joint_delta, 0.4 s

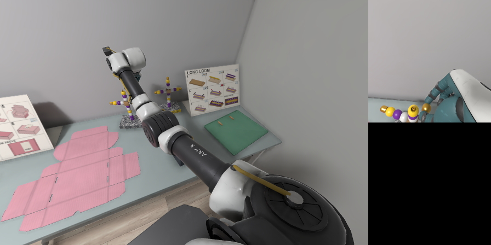R joints 74 -4 48 -3 -74 42, 776 -169 285, 23 39 -89, 87 -50 0, 6, tips 15 31 124, 16 60 125, 6 44 71, -10 41 63, -21 39 57. Torso joints 305. Base. Head -35 41. Camera 94 -51 628, 56 -43 -70, -58 -81 4

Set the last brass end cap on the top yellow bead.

R514499475506509494494t501510498i501490498m500500496r500500496l501501497 B500500500 E500500
